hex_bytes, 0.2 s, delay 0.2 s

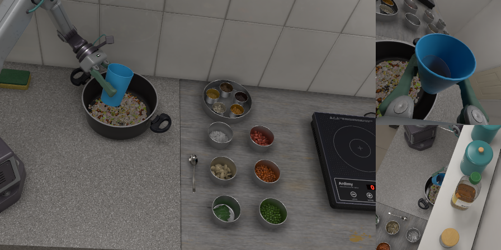R -58 960 859, 75 40 -52, -37 -39 -84, 76. Camera 1156, 13 79 60, 99 -16 0

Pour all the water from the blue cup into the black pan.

7FA8158257C980B65B4F5
